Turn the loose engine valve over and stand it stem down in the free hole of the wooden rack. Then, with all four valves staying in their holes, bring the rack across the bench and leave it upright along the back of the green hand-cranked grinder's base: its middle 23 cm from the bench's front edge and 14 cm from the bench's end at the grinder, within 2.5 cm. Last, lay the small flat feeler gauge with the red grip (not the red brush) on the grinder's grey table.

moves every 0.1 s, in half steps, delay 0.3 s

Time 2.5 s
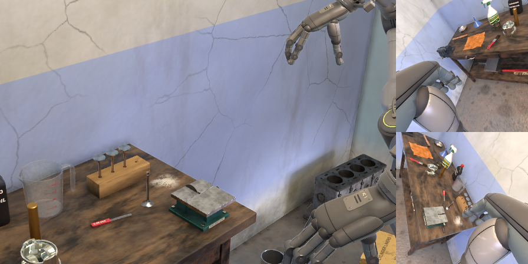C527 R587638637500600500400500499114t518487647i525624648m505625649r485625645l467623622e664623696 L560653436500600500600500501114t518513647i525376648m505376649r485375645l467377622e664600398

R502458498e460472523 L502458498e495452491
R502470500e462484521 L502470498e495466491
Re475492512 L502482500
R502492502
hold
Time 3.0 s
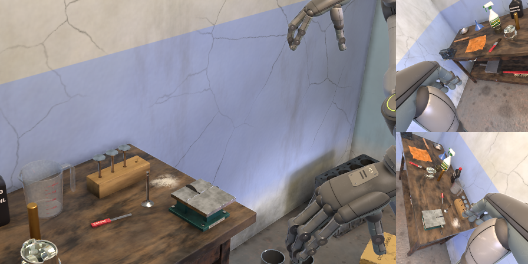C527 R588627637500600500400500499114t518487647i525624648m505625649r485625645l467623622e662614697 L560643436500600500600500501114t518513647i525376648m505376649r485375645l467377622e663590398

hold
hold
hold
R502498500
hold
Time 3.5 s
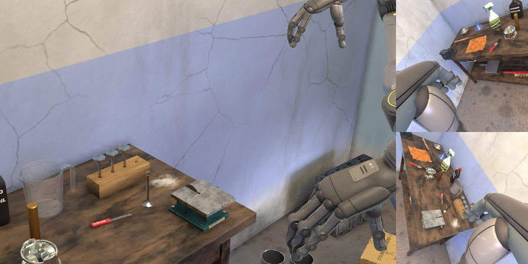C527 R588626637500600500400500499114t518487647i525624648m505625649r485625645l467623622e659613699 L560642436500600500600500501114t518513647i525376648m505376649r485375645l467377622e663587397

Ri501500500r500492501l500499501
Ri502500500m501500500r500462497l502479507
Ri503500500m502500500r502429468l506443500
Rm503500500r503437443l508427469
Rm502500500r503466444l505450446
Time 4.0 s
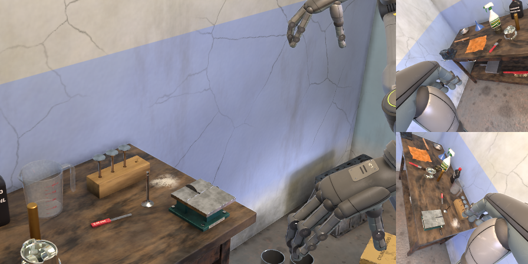C527 R588626637500600500400500499114t518487647i526624649m505625649r485619645l467621623e659613699 L560642436500600500600500501114t518513647i525376648m505376649r485375645l467377622e663587397

Rl502483453
Rr500499491l500501477
Rr500500494l502500493
R496498500498500502500t500503501i500495501m500497500l501500497
R484496499494498501500t500506501i500491501m500493500
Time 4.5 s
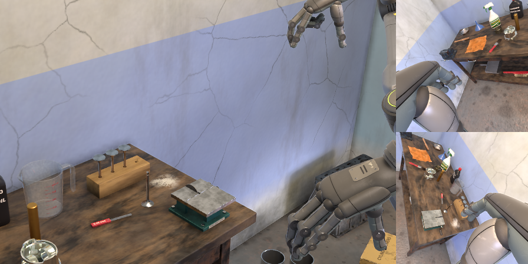C527 R588626637500600500400500499114t518487647i528624648m508625649r488547583l474546576e659613699 L560642436500600500600500501114t518513647i525376648m505376649r485375645l467377622e663587397

R458494498488494505500t500509501i500489500m500491500e450522518
R428492500479490506500t500510500i500490500m500490500e417542527
R398492501473488510500t500510500i500490500m500489500e397556529
R377494505467488511500t500511500i500490500m500489500e416548523
R369500508463490511500t500511500i500489500m500489500e436542516
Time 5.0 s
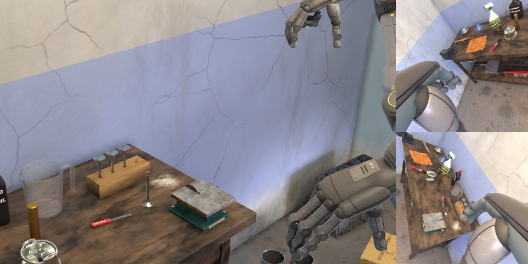C527 R584626637499600496400499497102t518495648i528613649m508617649r488547579l475547571e656614700 L560642436500600500600500501114t518513647i525376648m505376649r485375645l467377622e663587397

R368506512463492511500t500511500i500489500m500489500e426560517
R368514514463494511500t500511500i500489500m500489500e410582518
R368524518463496511500t500510500i500489500m500489500e400596517
R367534522465500511500t500510500i500489500m500489500
R371544525465502509500t500509500i500489500m500489500
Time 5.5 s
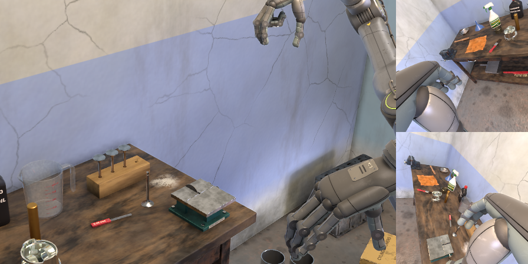C527 R559625637495596472401492490068t518512648i528596649m507599649r488547579l475547571e639624704 L560642436500600500600500501114t518513647i525376648m505376649r485375645l467377622e663587397

R375552527467504507500t500510500i500494500m500490500
R381560529467506507500t500510500i500494500m500495500
R385568530469508505500t500504500m500495500
R391578532471510505500t500504500
R395586531474512504500t500502499i500498499m500498499
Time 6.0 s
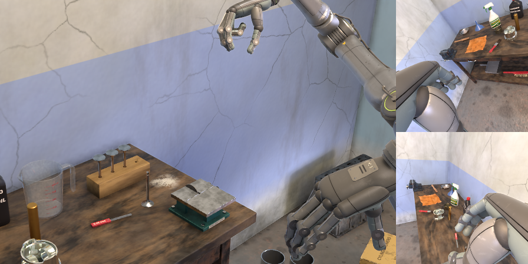C527 R532633641490586450402484492036t518527648i528581649m507582649r488547579l475547571e620643707 L560642436500600500600500501114t518513647i525376648m505376649r485375645l467377622e663587397

R401594531474512502500t500509498i500496499m500496499r500501498l500500498
R407600532476514500500t500502500i500501500m500499500r500501500l501500500
R413606530478514500500t500503500i500499500m500498500r500500499l500500499
R419610527480514498500t500497501i500502501m500501501r500500501l500500501
R425616525480516498500i500501500
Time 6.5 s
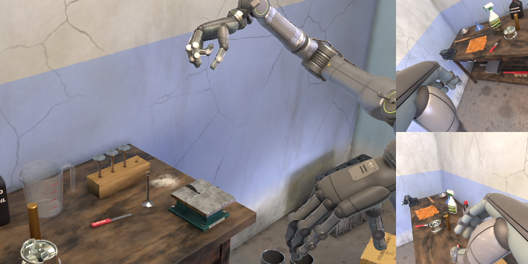C527 R509649647485574434402482502023t518536647i528575649m507577648r488548578l474547570e609664705 L560642436500600500600500501114t518513647i525376648m505376649r485375645l467377622e663588397

R432620524482516496500
R438624523482516496500
R444626519484516495500
R450630516486516495500
R457632514486516495500
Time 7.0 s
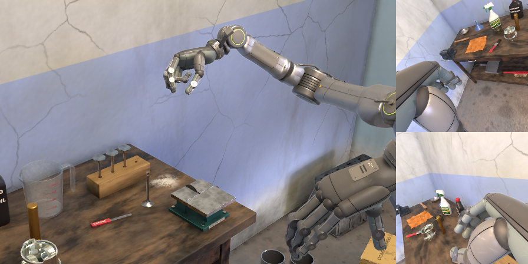C527 R493672652480564426402486514026t518534648i528577649m507577649r488548579l474547571e603684700 L560642436500600500600500501114t518513647i525376648m505376649r485375645l467377622e663588397

R463634511489516493500
R469636509489514493500
R473636506489514493500
R480638502491514491500
R482634494493514491500
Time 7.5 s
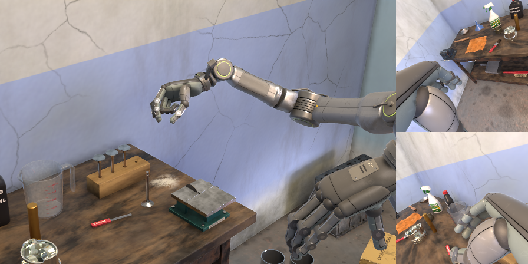C527 R482698655475557422404492525026t518534648i528577649m507577649r488548579l474547571e601702693 L560642436500600500600500501114t518513647i525376648m505376649r485375645l467377622e663588397

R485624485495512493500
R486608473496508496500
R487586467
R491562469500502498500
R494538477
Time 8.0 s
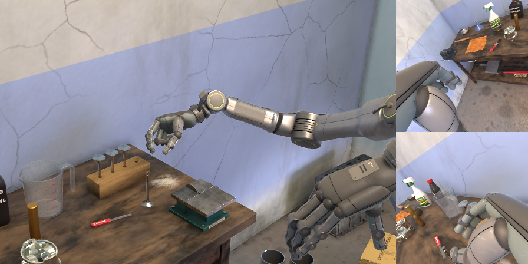C527 R478725654471553420406499534026t518534648i528577649m507577649r488548579l474547571e601717684 L560642436500600500600500501114t518513647i525376648m505376649r485375645l467377622e663588397

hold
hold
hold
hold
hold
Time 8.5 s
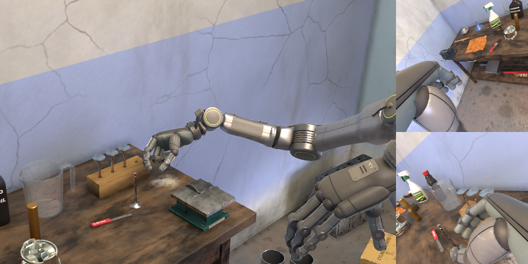C527 R476736650471553421406500535026t518534648i528577649m507577649r488548579l474547571e600725677 L560642436500600500600500501114t518513647i525376648m505376649r485375645l467377622e663588397

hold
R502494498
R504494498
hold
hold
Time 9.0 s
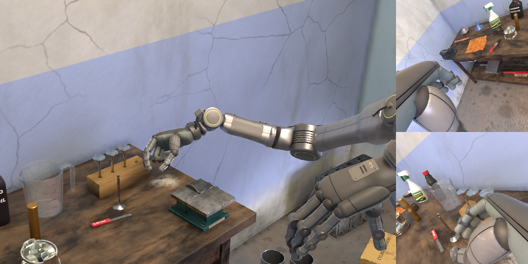C527 R476736650470553421406500535026t518534648i528577649m507577649r488548579l474547571e600725677 L560642436500600500600500501114t518513647i525376648m505376649r485375645l467377622e663588397

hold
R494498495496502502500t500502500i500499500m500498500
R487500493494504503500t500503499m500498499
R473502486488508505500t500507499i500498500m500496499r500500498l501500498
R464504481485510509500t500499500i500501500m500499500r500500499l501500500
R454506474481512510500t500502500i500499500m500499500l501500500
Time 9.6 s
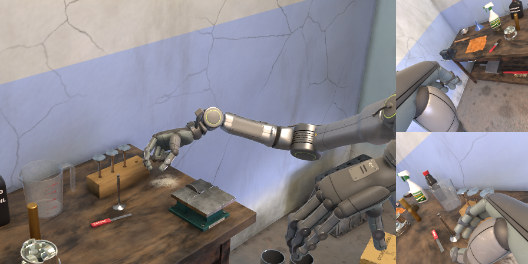C527 R476736650470553421406500535025t518534648i528577649m507577649r488548579l474547571e600725677 L560642436500600500600500501114t518513647i525376648m505376649r485375645l467377622e663588397

R450506473479512510500t500498500m500502500r500500501l500500501
R448506471479514510500t500499500m500501500
R448506473479514510500
R450506473479516512500
R450504473479514512500i500499500m500499500
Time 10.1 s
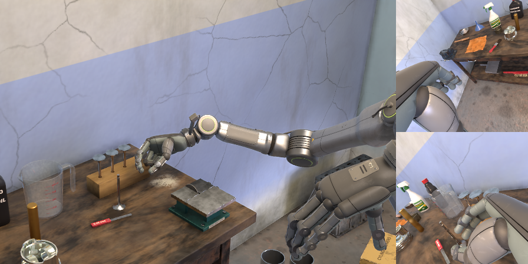C527 R468736646463542417409499541020t518537647i528576649m507575649r488548578l475547571e596728671 L560642436500600500600500501114t518513647i525376648m505376649r485375645l467377622e663588397

R454508474479514510500i501500500
R460510474481510508500t500504499i500498499m500498499r500500499l500500499
R468510475483508509500t500502500i500498500m500498500r500500501l501500500
R476510476485504509500t500501500i499500500m500499500r500500499
R482510478487502509500t500503500i499499500m500498500r500500498l500500499
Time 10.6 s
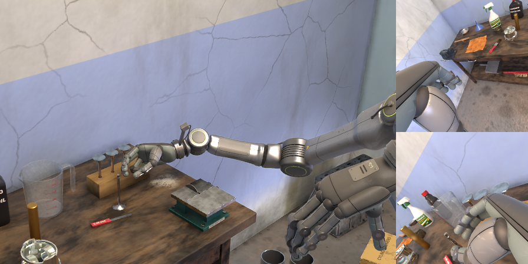C527 R457737640453527416413500549021t518536647i528575649m507575649r488548579l475547571e589732662 L560642436500600500600500501114t518513647i525376648m505376649r485375645l467377622e663588397

R484510478487502507500t500499501i500500501m500500501r500501500l500500501
R487508483490502505500i500501500m500500501r500500501l500500501
R491506485491500505500t500503499i500498499m500498499r500500499l501500500
R497502494496500504500t500501500i500499500m500500499r500499500l501500500
Rm500501500
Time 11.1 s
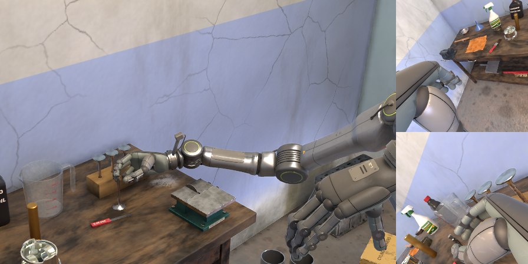C527 R451739636449515415414500552016t518539647i528573649m507573649r488548577l475547570e585733655 L560642436500600500600500501114t518513647i525376648m505376649r485375645l467377622e663588396

Rt500498501r500500501
hold
hold
Rt500502500i500498500m500498500
Rt500506500i500495500m500495500
Ri500495500m500495500
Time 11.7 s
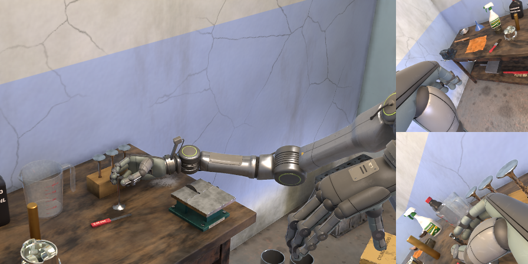C527 R449740634448511415415500552017t518538648i528573649m507573649r488548579l475547571e583734652 L560642436500600500600500501114t518513647i525376648m505376649r485375645l467377622e663588396

Rt500505500i500494500m500495500
Rt500505500i500494500m500495500
Rt500501500i500496500m500495500
Rt500503499i500498499m500499499
Rt500508497i499497498m500498498r500501497l500500498
Rr500500496l500500497
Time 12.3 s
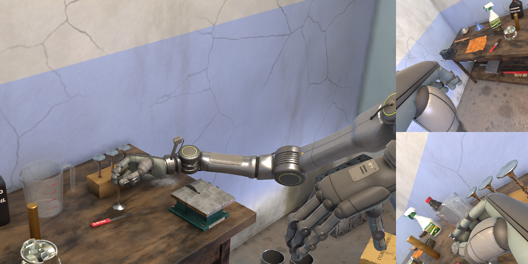C527 R449740634448511415415500552005t518544649i528567650m508567650r488548579l475547571e583734652 L560642436500600500600500501114t518513647i525376648m505376649r485375645l467377622e663588396

Ri499496499m500497499
Rr500500497l500500497
Rr500500497l500501497
hold
Rr500501498l500501498
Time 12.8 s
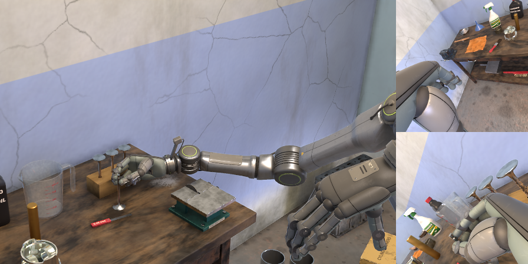C527 R449740634448511415415500552004t518545648i528566650m508567649r488548575l475547568e583734652 L560642436500600500600500501114t518513647i525376648m505376649r485375645l467377622e663588396

hold
R504496500
R506492501t501506498m499496498r499501498l500500499
R517488510502500498500
R532486523504500498500
R551488539506500497500
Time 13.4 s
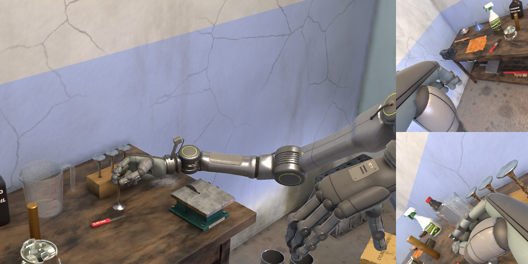C527 R450740634448511415415500552004t518545648i528566650m508567649r489549571l474548565e583734652 L560642436500600500600500501114t518513647i525376648m505376649r485375645l467377622e663588396

R566490552508500497500
R573490557509500495500
R575492559511500493500
R568494548515500491500
R557496535521500488500
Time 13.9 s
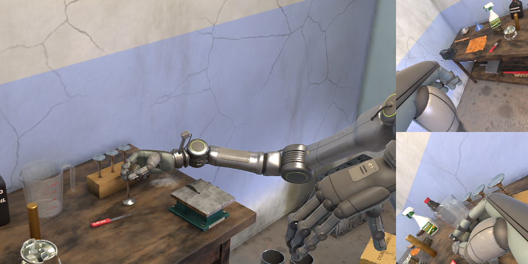C527 R457738640448515416415500552004t518544648i528566650m507566649r488549570l474548564e590735658 L560642436500600500600500501114t518513647i525376648m505376649r485375645l467377622e663588396

R539498516528500484500
R518498496532502479500
R500496480536504477500
R487496469538506475500
R479498466540506476500
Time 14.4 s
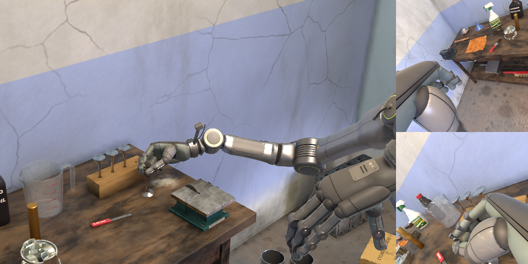C527 R469739648450530419415500553004t518544648i528566650m507566649r488549570l474548564e602734670 L560642436500600500600500501114t518513647i525376648m505376649r485375645l467377622e663588397

R477502464541506474500
R475506466541506474500
R475510466539508473500
R475512466539508473500
R475512466539506473500
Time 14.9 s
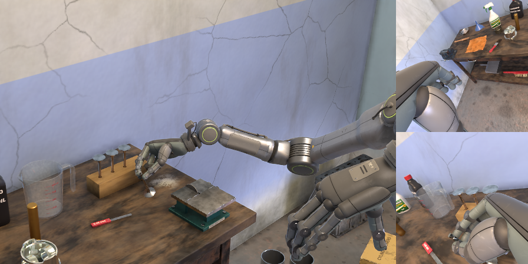C527 R466740642455558433417500555004t519544648i528566650m507566649r488549570l474548564e596733667 L560642436500600500600500501114t518513647i525376648m505376649r485375645l467377622e663587397

R475514468539506471500
R475518468539506471500
R475520470539508471500
R476524472539508471500
R478526474539506471500t499507498i499495498m500498499
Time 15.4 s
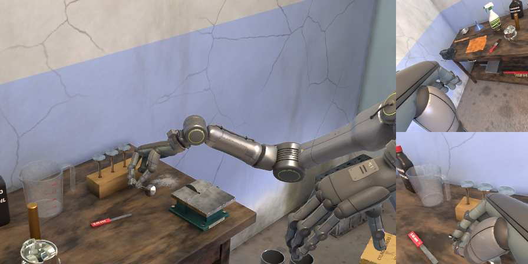C527 R461744637466582453420500559004t519544648i528566650m507566649r488549570l474548564e583732655 L560642436500600500600500501114t518513647i525376648m505376649r485375645l467377622e663588397

R478530476537506469500
R480532478537506469500
R480534480537506469500
R483534482537506471500
R485534485537506471500
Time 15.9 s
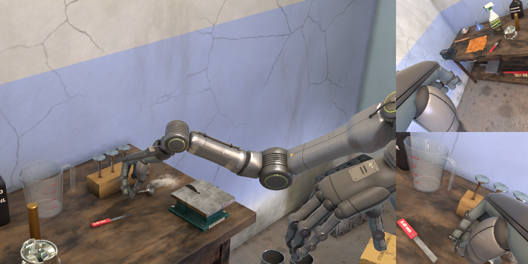C527 R457751633483596478422500563004t518544648i528565649m507566649r488549570l474548564e570728638 L560642435500600500600500501114t518513647i525376648m505376649r485375645l467377622e663588396

R487530489533506473500
R491522493526504478500
R494514495520502484500
hold
hold
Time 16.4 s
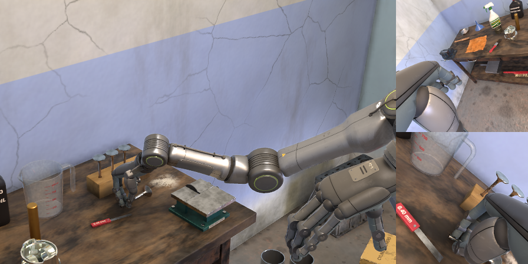C527 R454758630503600502425500567004t518544648i528565649m507566649r488549570l474548564e558720622 L560642435500600500600500501114t518513647i525376648m505376649r485375645l467377622e664588396

hold
hold
hold
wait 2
R504500502
R504502504
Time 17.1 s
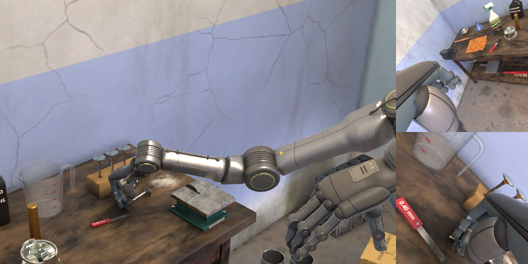C527 R453759630508599509426500567004t518544648i528565649m507566649r488549570l474548564e555716616 L560642435500600500600500501114t518513647i525376648m505376649r485375645l467377622e664588396

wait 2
R504500504t500506499i500497499m500498500
Rt500502500i500499500m500499500
Rt500500499i500501500m500501500
Rt500500499
R504498504t500500499i500502500m500501500
R504496504498500500500t500501500i500501500
